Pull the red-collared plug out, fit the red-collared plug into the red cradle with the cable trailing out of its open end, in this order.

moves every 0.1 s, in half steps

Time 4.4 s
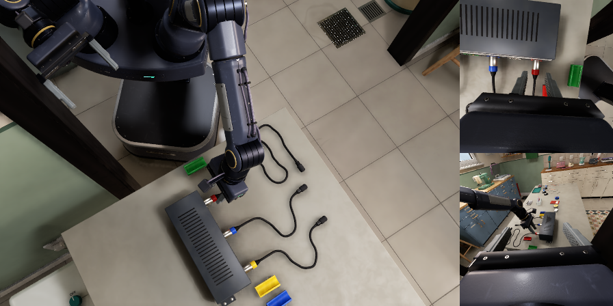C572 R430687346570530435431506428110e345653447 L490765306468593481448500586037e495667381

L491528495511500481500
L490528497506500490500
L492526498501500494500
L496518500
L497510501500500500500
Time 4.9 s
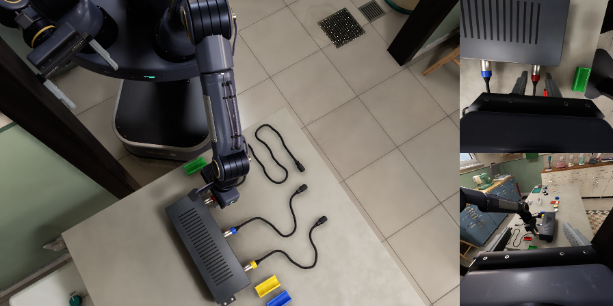C572 R430687347570530435431506428110e345653447 L488772305478597487449500586037e489670376

hold
hold
L499498502500500500464
hold
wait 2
L499498502
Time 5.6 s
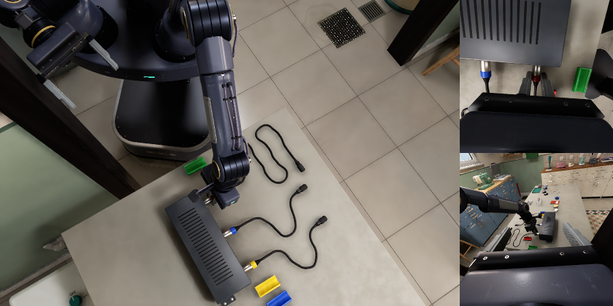C572 R430687346570530436431506428110e345653447 L488773305478597487448500586018e489670375

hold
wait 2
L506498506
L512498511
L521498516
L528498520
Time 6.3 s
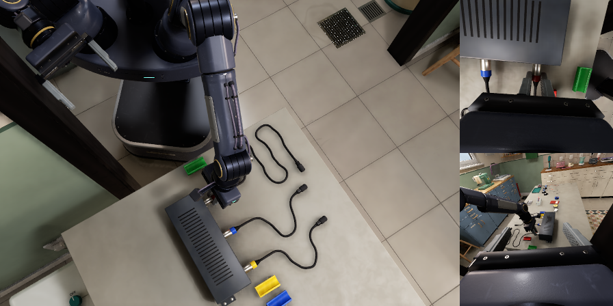C572 R429687346570530435431506428110e344653447 L488773305477596486448500586018e490670376

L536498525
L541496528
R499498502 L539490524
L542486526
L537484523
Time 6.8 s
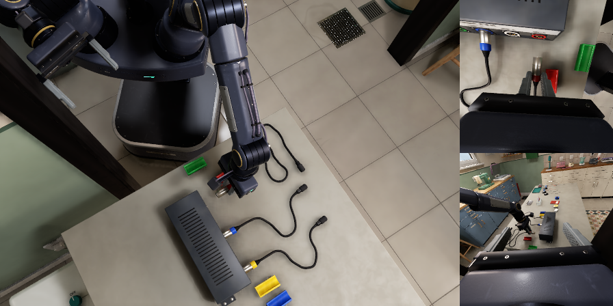C572 R430687347570530436431506428110e345653447 L499771312478597487449500586019e495668380

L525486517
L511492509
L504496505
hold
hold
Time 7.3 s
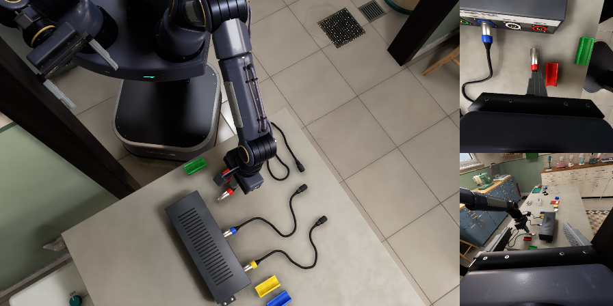C572 R430687347570530435431506428110e345653447 L502769314478597487449500586000e496667382

hold
L499498502500500500532
hold
hold
hold
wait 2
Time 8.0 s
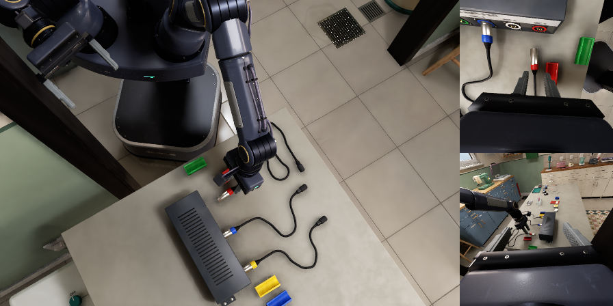C572 R430687347570530436431506428110e345653447 L502769314478597487449500586032e496667382

L497500501
L492506493500494500500
L486514488500490500500
L485522487498488499500
L486524488498486499500
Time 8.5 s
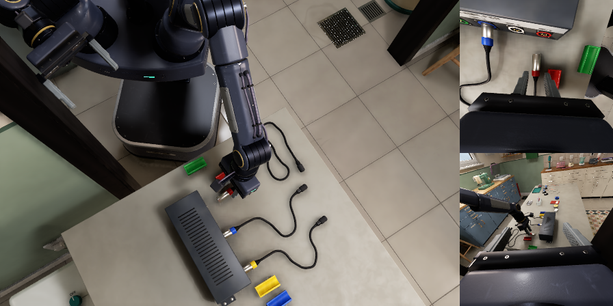C572 R430687347570530435431506428110e345653447 L500773311479597485442500582032e495668380

L489524491
L493518496
L497510498
hold
L499498502
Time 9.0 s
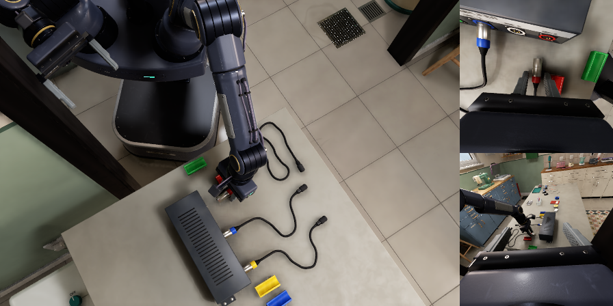C572 R430687347570530435431506428110e345653447 L498777310479597485440500580032e494670377

L499496502500500500468
hold
hold
hold
hold
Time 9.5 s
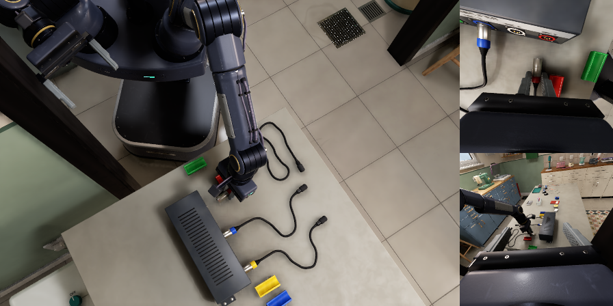C572 R430687347570530435431506428110e345653447 L498777309479597485440500580018e494670377

hold
hold
hold
L501482503
L501466503
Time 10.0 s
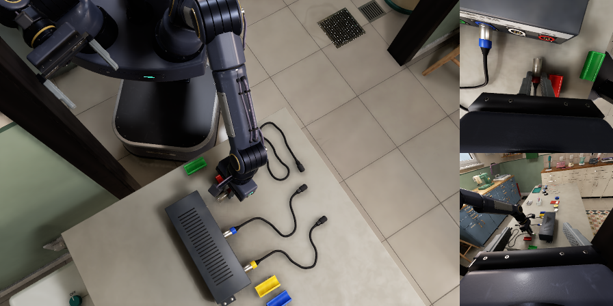C572 R430687346570530436431506428110e345653447 L499774310479597485440500580018e494670377

L500464504
L500474504
L498484503
L499492502
hold
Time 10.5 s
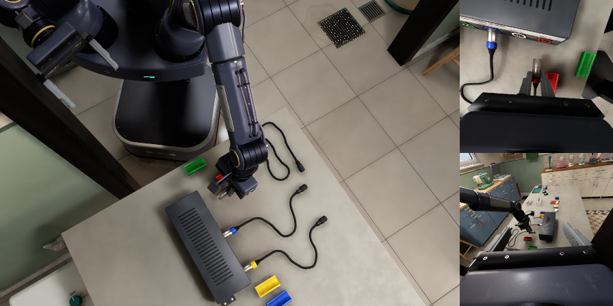C572 R430687347570530436431506428110e345653447 L499770310479597485440500580018e493667380

hold
hold
L503498520
L503498539500502500500
L506496554500506500500
L507500557500506500500
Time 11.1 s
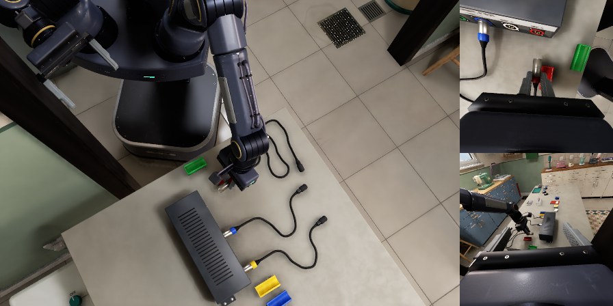C572 R430687347570530436431506428110e345653447 L499770317479597485442500581018e495664385

L505508549
L502516533
L497518517
L496518507
L497516501
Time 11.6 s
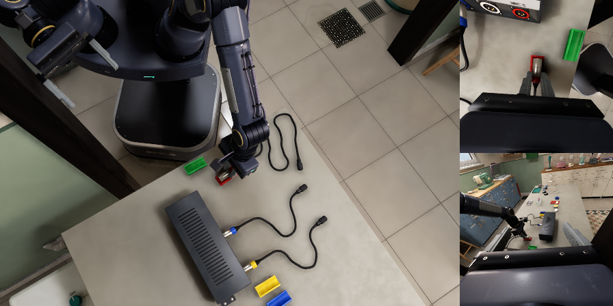C572 R430687347570530436431506428110e345653447 L500774324479597485443500582018e496663387

L498510499
L497504501
hold
hold
hold
L500498500500500500514
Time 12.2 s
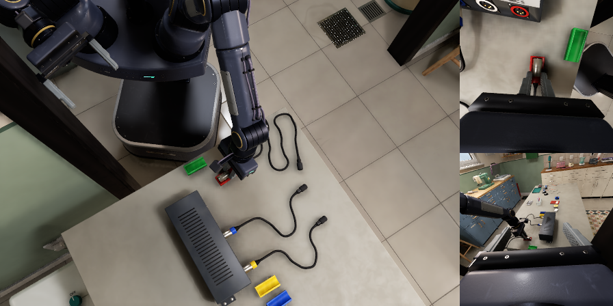C572 R430687347570530436431506428110e345653447 L499776324479597485443500582018e496664386

hold
hold
hold
hold
hold
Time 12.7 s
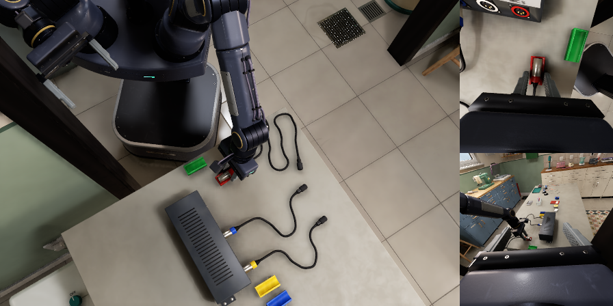C572 R430687347570530435431506428110e345653447 L499776324479597486443500582032e496664386

L501488505499500502500
L507470508494500506500
L514452512490500513540
L522444517485502522540
L529442521482500527540
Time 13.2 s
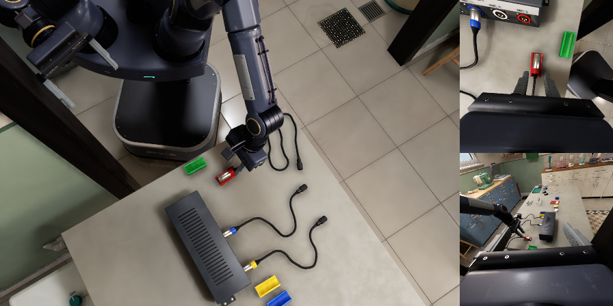C572 R430687347571530436431506428110e345653447 L503765327467592477443500582032e501661394

L535444524480500528540
L532450525483500525540
L528456523488500516528
L519468515492500509500
L508486507
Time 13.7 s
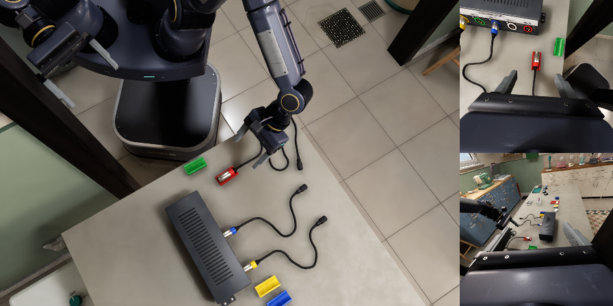C572 R430687347570530436431506428110e345653447 L511754332453582467443501582080e507659405

hold
hold
hold
hold
hold
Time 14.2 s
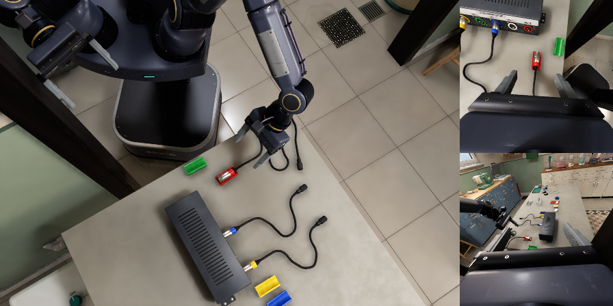C572 R430687347570530436431506428110e345653447 L511754332453582467443500582080e507659405

hold
hold
hold
hold
hold
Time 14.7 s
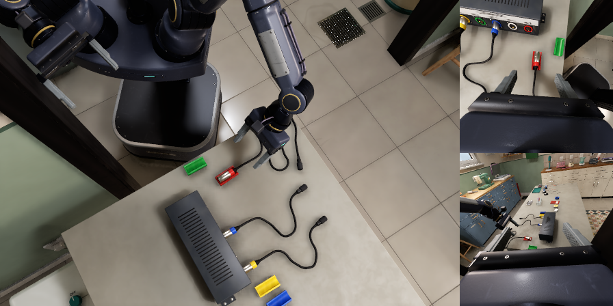C572 R430687347570530436431506428110e345653447 L511754332453582467443500582080e507659405

done
